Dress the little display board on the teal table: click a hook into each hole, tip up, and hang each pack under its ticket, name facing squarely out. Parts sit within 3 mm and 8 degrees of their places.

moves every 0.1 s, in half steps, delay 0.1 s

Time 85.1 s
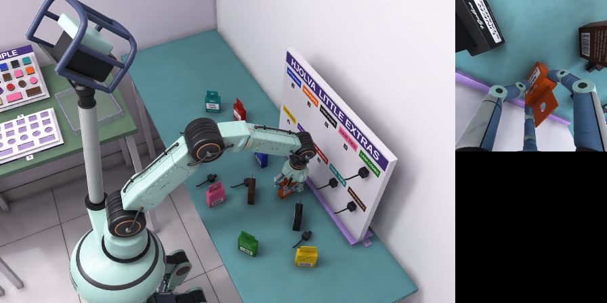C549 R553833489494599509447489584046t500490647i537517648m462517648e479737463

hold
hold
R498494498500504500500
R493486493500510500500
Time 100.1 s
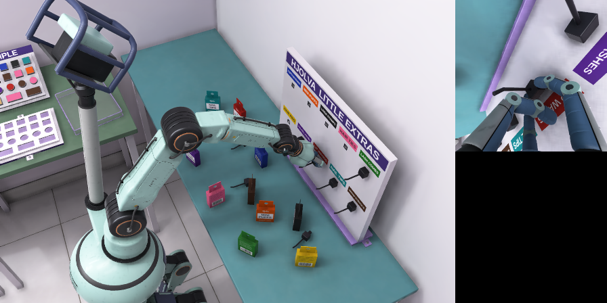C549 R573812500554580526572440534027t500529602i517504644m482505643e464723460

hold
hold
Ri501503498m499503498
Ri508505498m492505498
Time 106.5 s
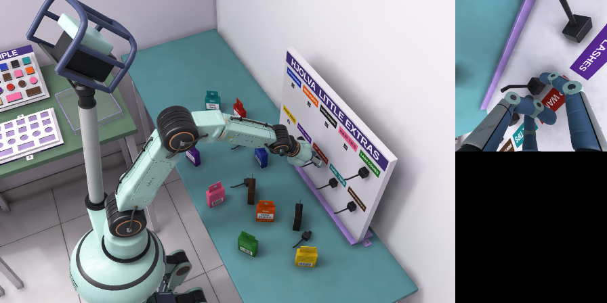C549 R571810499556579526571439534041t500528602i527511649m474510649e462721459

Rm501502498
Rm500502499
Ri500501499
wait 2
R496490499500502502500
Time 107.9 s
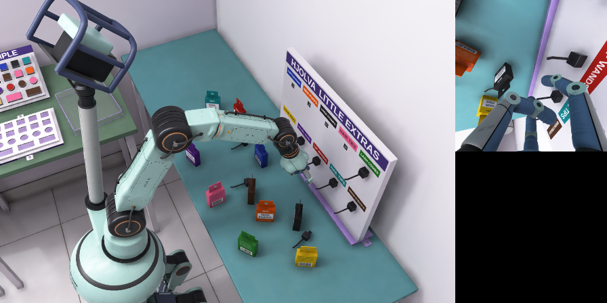C549 R558807477531595502595469504040t500528602i525514647m475514647e458719457

R469540426501534532500
R481536452501522520500
R490530473500512512500
R497518490
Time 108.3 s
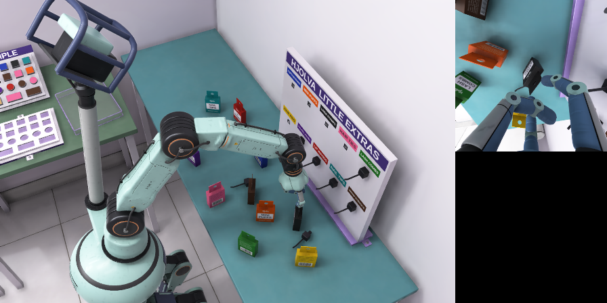C549 R552815463512599498598488483040t500528602i525514647m475514647e463721454

R500504498500502502500
hold
hold
Rt500496513i510506500m489507500
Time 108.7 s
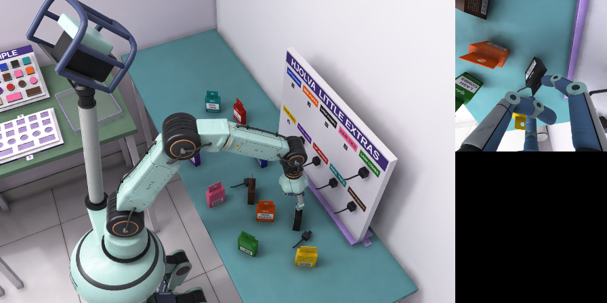C549 R552816463510599498598490482040t500528602i525514647m475514647e465722454

Rt500484528i514509501m486508501
Rt500481528i515509501m486508501
Rt500477524i515508499m486508499
Rt500479516i511506499m489506499
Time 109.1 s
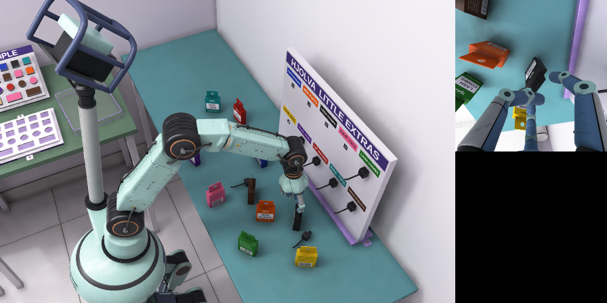C549 R552816463510599498598490482051t500512630i538522648m462522648e465722454

Rt500485511m493504499
hold
Rt500500498
Rt500501498
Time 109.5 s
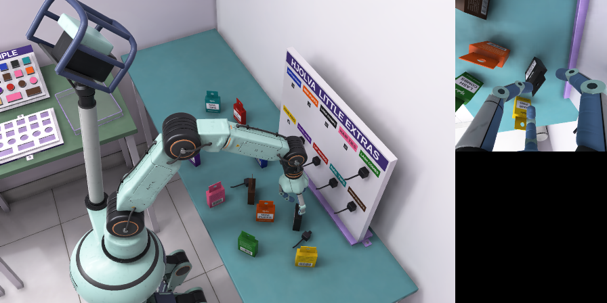C549 R552816463510599498598490482059t500495644i547527647m454527647e465722454

Rt500495504
Rt500494505
hold
R500504500
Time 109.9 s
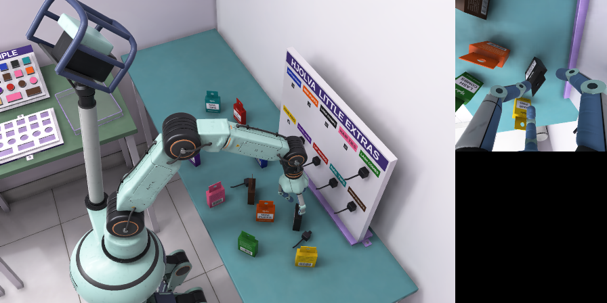C549 R552816463510599498598490482062t500491646i547527647m453527647e465722454

R500514498
R501524496
R501532494
R501538494
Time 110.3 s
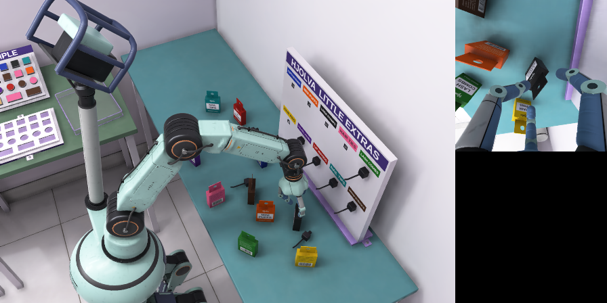C549 R552819462510599498598490482062t500490646i547527647m453527647e466723454

R501540496
R500540498
R500538500
R500534500
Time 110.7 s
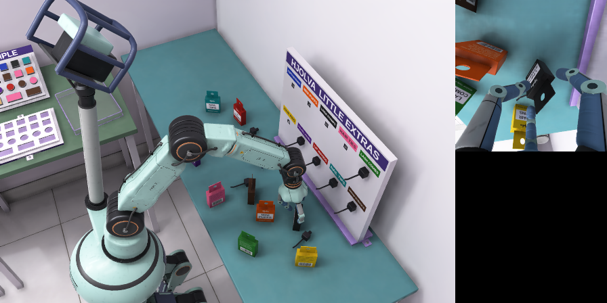C549 R552829461510600498598490482062t500490646i547527647m453527647e469725454

R500526500
R500518500
hold
R500502500
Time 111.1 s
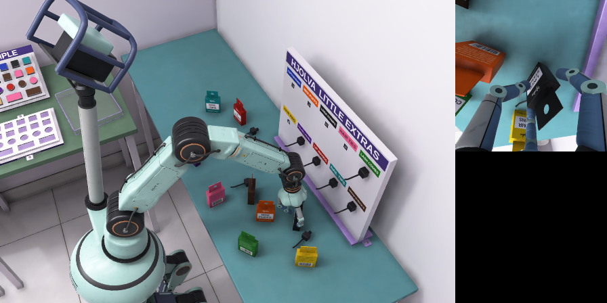C549 R552834461510600498598490482062t500490646i547527647m453527647e471727454

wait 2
Ri485491500m515491500
hold
Ri485492500m515492500
Ri485493499m515493499
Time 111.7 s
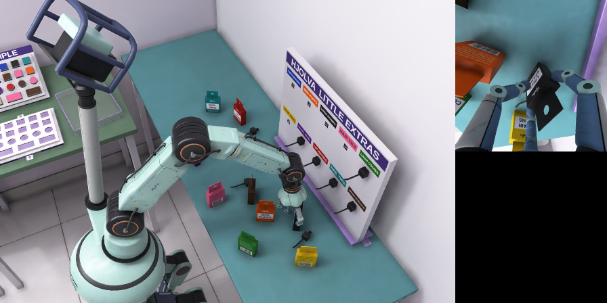C549 R552834461510599498598490482050t500490646i539521647m461521647e471727454

Ri484494498m517494498
Ri484496498
Rm516497497
hold
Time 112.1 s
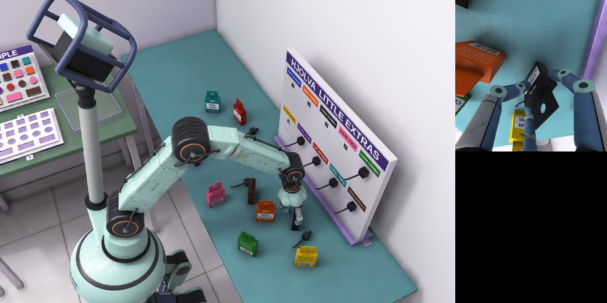C549 R552834461510599498598490482046t500490646i538518648m463517648e471727454

hold
R500492500
R497482496
R492470485500498500500
R483464468500496500500
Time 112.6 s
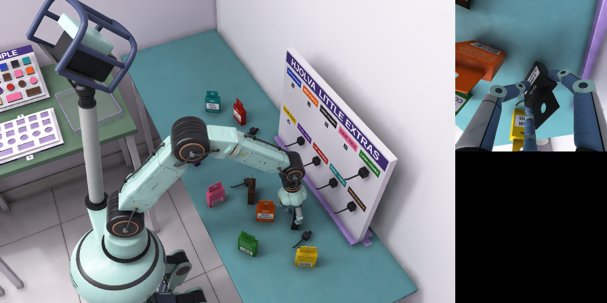C549 R552833461510599498598490482046t500490646i538518648m463517648e470726454

R471462444500496500500
R460464421500494500500
R454474406500494500500
R455486398500496500500
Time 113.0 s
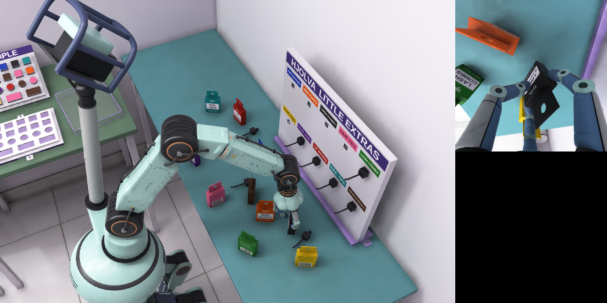C549 R546824450510599499598489485046t500490646i538518648m463517648e462720450

R460504397498496500500
R465520400498494502500
R472532409498494502500
R481536426498494500500
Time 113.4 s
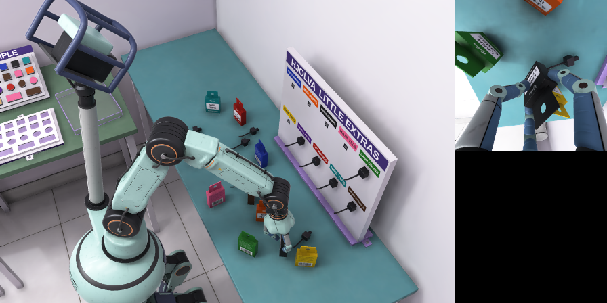C549 R538823430511599499599489488046t500490646i538518648m463517648e457717444

R489534453
R495526477500498500500
R497514492
hold
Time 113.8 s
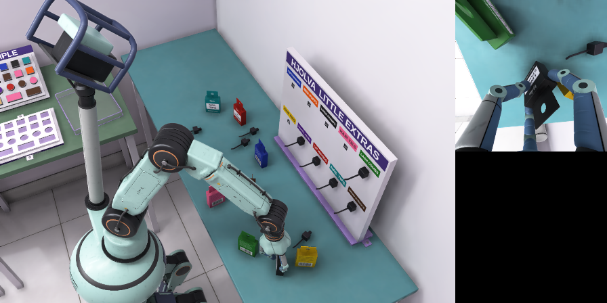C549 R534831416510599500599490492046t500490646i538518648m463517648e460718440

R500500500498500500500
hold
hold
hold
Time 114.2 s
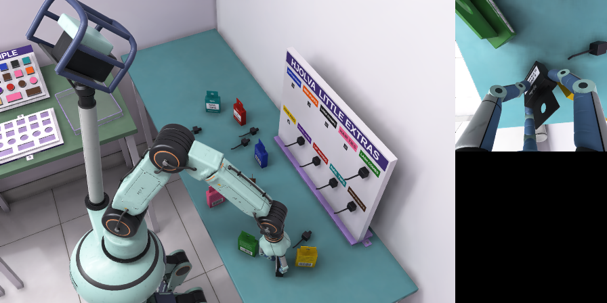C549 R534832416510599499599490493046t500490646i538518648m463517648e460718440

R502500502
R504502501500500498500
R506504501500502498500
R508506501500502498500
R508506501
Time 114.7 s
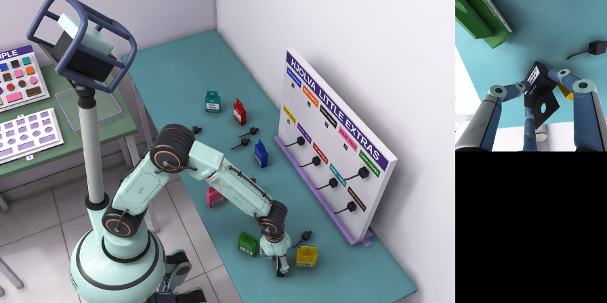C549 R535832416511599499599489492046t500490646i538518648m463517648e461719440

R504508499500500498500
R502508500
R502510500
R500500500
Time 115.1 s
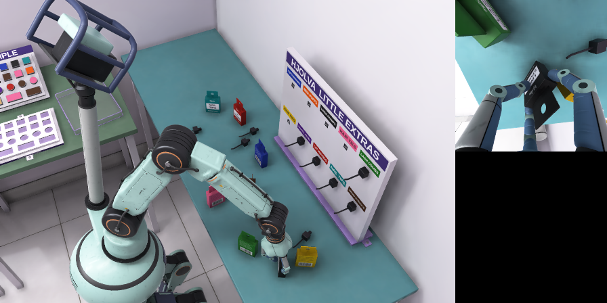C549 R536834416512599498599488492046t500490646i538518648m463517648e462719439

hold
R500500500
hold
hold
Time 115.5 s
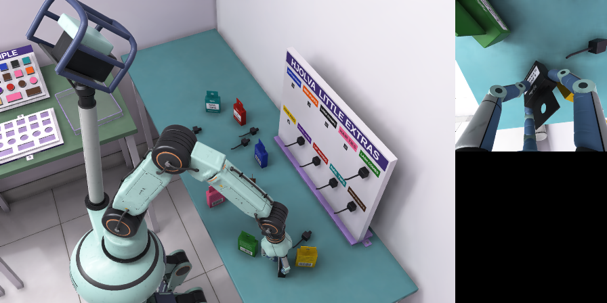C549 R536834416512599498599488492046t500490646i538518648m463517648e461719439

hold
R502500500i512507500m487508500
Ri518510499m482511499
Ri519511499m481511499
Ri509506498m490507498
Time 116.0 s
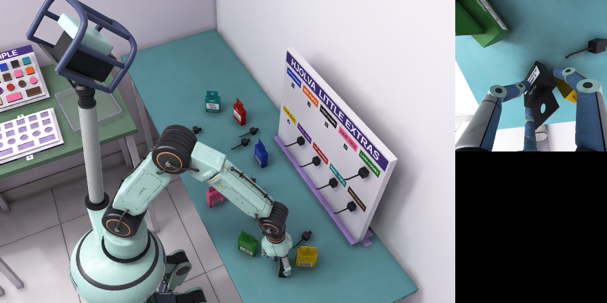C549 R536834416512599498599488492064t500490646i550525648m451525648e462719439

Ri497501499m502501499
Ri492499500m507499500
Ri493499500
Rm504499500
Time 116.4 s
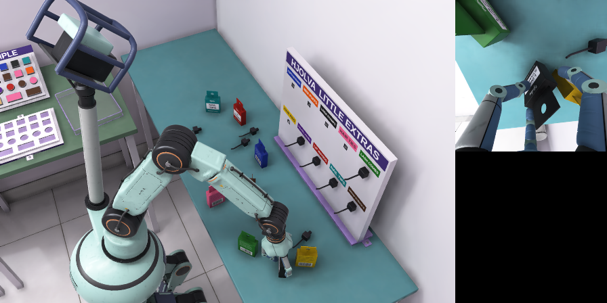C549 R536834416512599498599488492067t500490646i550528647m450528647e462719439

hold
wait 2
R498492500
R496482501
R496470499
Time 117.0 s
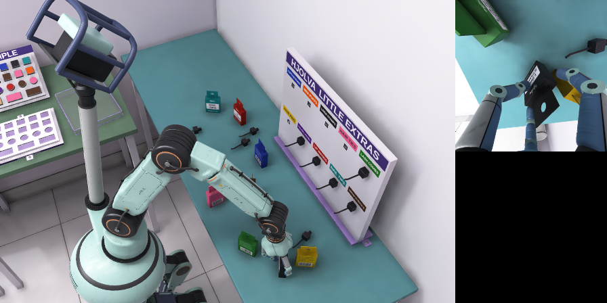C549 R536832416512599498599488492063t500490646i548527647m452527647e461719439

R494458499
R488442504500502500500
R482430515
R472430541
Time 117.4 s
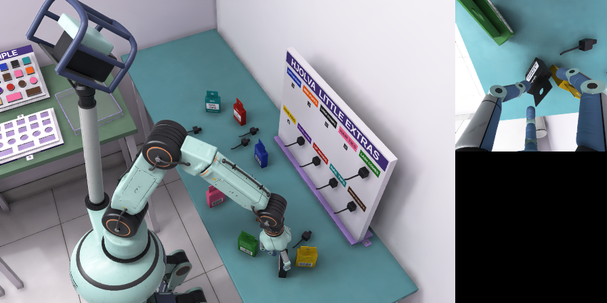C549 R535824416512599498599488491063t500490646i548527647m452527647e456716441

R464440568500500502500
R457456593
R455472608
R458488613502502502500
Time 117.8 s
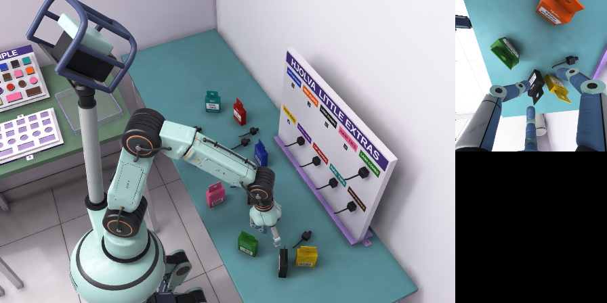C549 R527811430512599498599488491063t500490646i548527647m453527647e442710446

R463496617
R467502618
R469508620
R471514621502502502500
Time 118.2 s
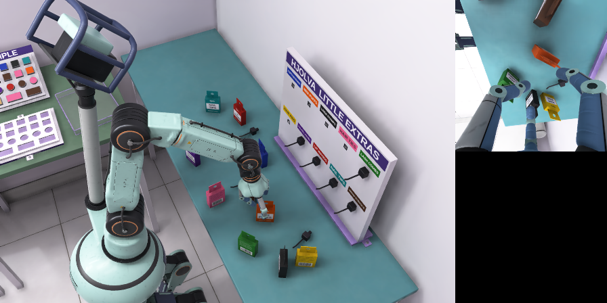C549 R519809455512599498599488490063t500490646i548527647m453527647e433708449

R475518619
R480522610
R484524599502500502500
R490524568
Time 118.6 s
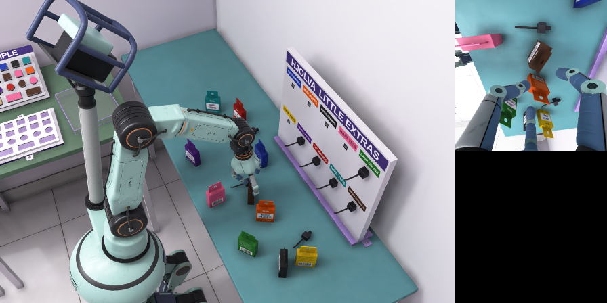C549 R513813483511599498599488489063t500490646i548527647m453527647e435709451

R493524537
R498516514
hold
hold
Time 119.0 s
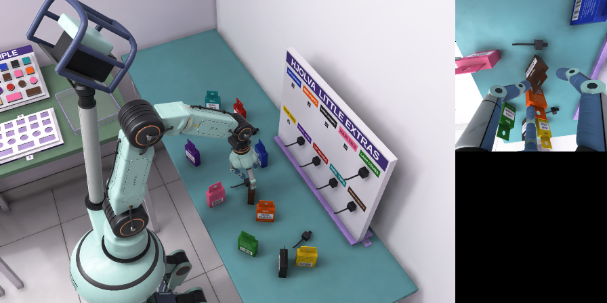C549 R512817490511599498599489489063t500490646i548527647m453527647e439710454

hold
hold
R500512500
R500524502
R503532504
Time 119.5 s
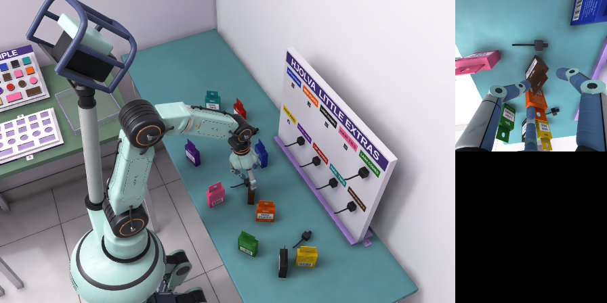C549 R512818490511599499599489489063t500490646i548527647m453527647e439710455

R503538504
R500540502500502500500
R500538500
R500536500500500500500
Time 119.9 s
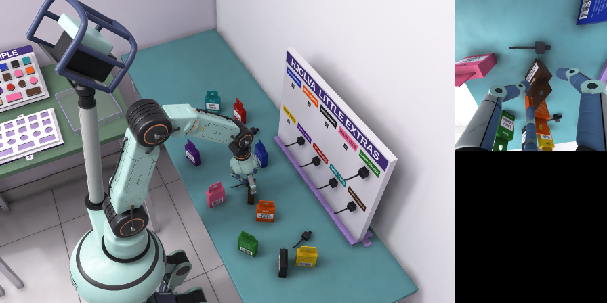C549 R512827491511599499599489488063t500490646i548527647m453527647e443712457

R500534500
R500526500
R500516500
R500508500
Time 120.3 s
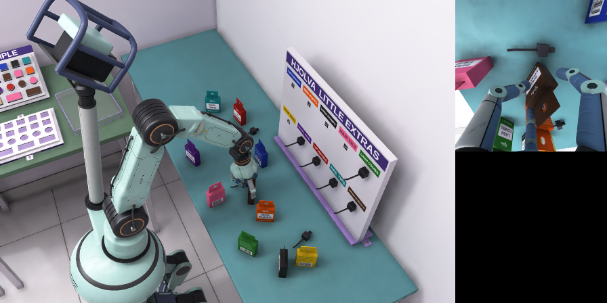C549 R512833491510599499599489488063t500490646i548527647m453527647e447714459

hold
hold
hold
Ri484491500m516491500
hold
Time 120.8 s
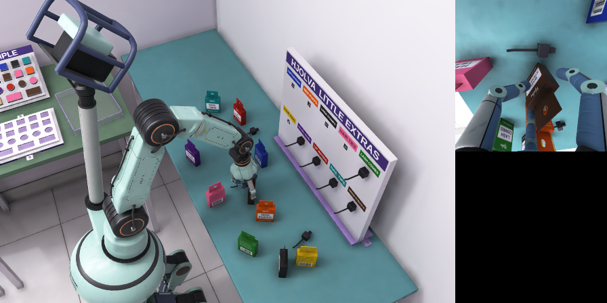C549 R512834491511599499599489488063t500490646i547527647m453527647e448714459

Ri485491500m515492500
Ri485493499m514494499
Ri483494498m517495498
Ri483496497
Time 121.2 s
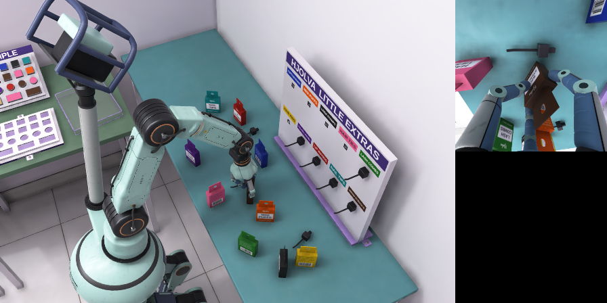C549 R512834491511599499599489488047t500490646i538519648m462519648e448714459

hold
Ri484498497
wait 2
R495492495
R488482486
R476472461500498500500
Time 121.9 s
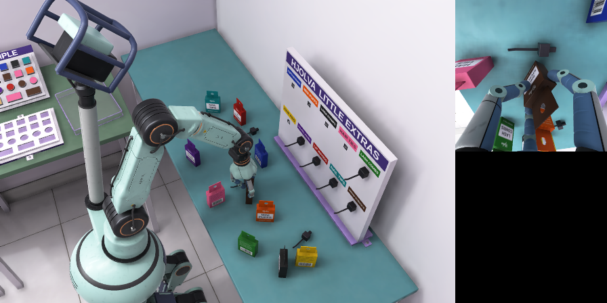C549 R512833490511599499599489488046t500490646i538518648m462518648e447714459

R466468436500496500500
R460482419500494500500
R459504417
R473520441498498502500
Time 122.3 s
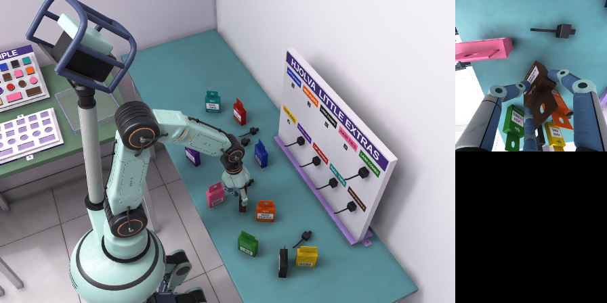C549 R504828476511599500599489491046t500490646i538518648m462518648e437709452

R488524471498498502500
R497516490
hold
hold
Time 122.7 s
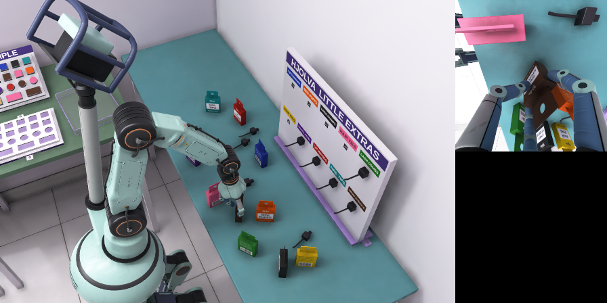C549 R501832470510599499599490492046t500490646i538518648m462518648e435709451

hold
hold
R502502500500500498500
R504506499
R504508501497500496500
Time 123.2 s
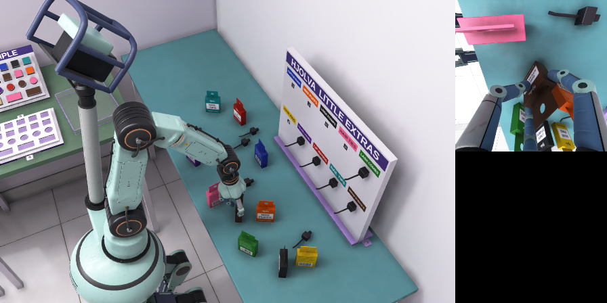C549 R502832470511599499599489492046t500490646i538518648m462518648e435709451

R504510501
R504510499499500496500
R504510499499502496500
R498498500500500500500
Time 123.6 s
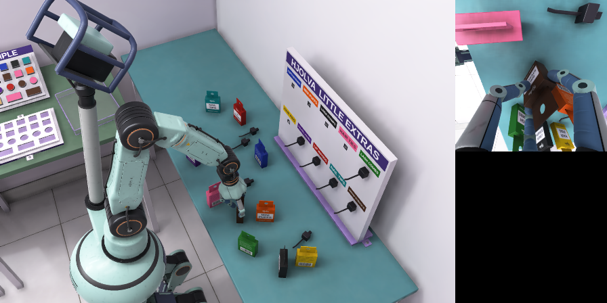C549 R502834470512599498599488492046t500490646i538518648m462518648e436709451

hold
R500500500500500500500
hold
hold
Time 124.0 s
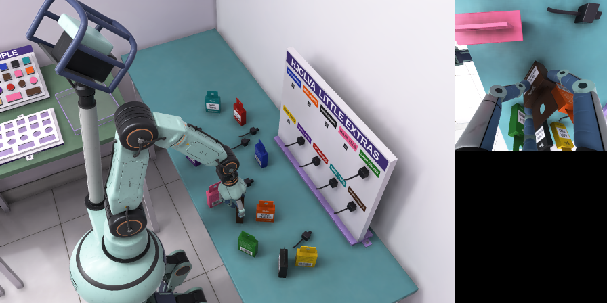C549 R502833470513599498599487492046t500490646i537517648m462517648e436709451

hold
R502500500500500498500i511507500m489507500
Ri518510499m482510499
Ri519511499m481511499
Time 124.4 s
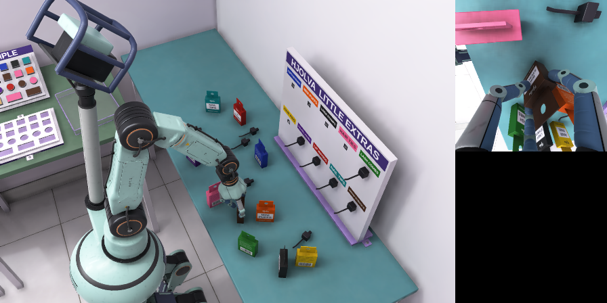C549 R503834470514599498599486492048t500490646i538518648m461518648e436709451

Ri510506499m490506499
Ri498501499m503501499
Ri493499499m507499499
Rm507499499
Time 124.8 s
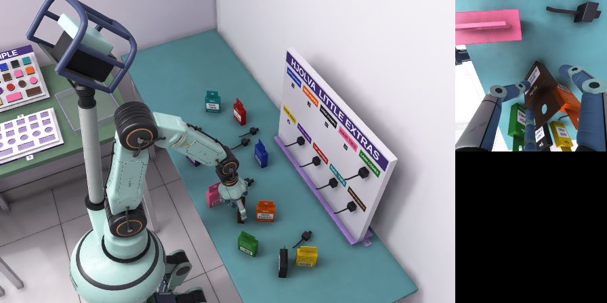C549 R503834470514599498599486492069t500490646i552528647m447528647e436709451

Ri496500500
hold
hold
R498492498
R496484499
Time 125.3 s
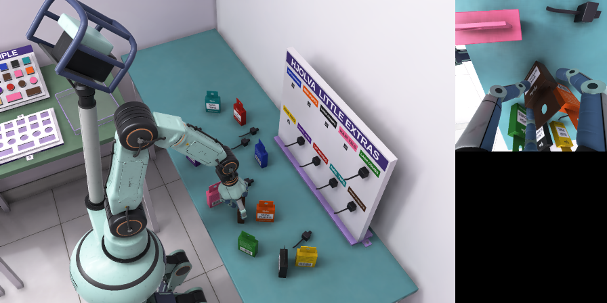C549 R503833470514599498599486492063t500490646i547527646m452527646e436709451

R496478499
R496474499
R493470497
R494468499
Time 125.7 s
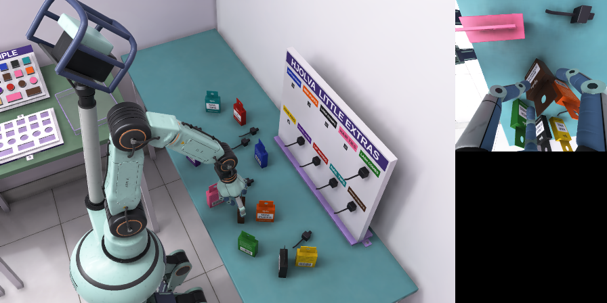C549 R502829470514599498599485492063t500490646i547527647m452527646e432708450

R492456503500498500500
R494444511500494500500
R500446528500488498500
R510458551499482496500
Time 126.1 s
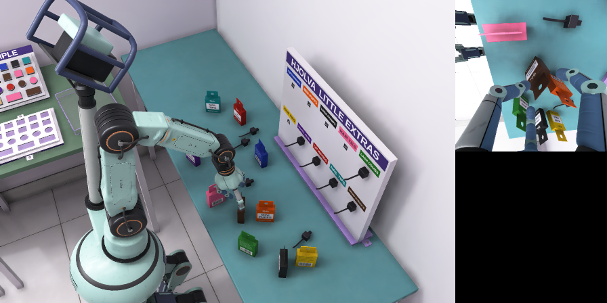C549 R500819470515599498599485494063t500490646i547527647m452527646e424706447

R524482577501474492500
R532512596501468492500
R534544604503464492500
R533572598503464492500
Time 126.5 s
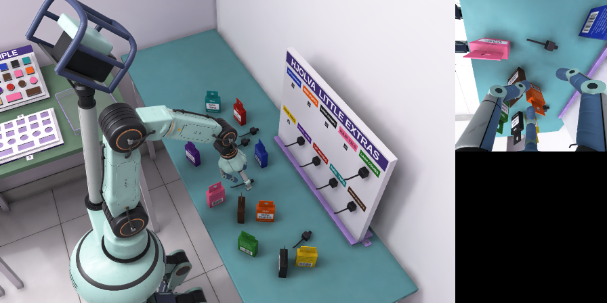C549 R506816489520598502597480515063t500490646i547527647m452527646e428707448

R525588575505470491500
R518592554505474493500
R510574527503484495500
R503550510502492498500
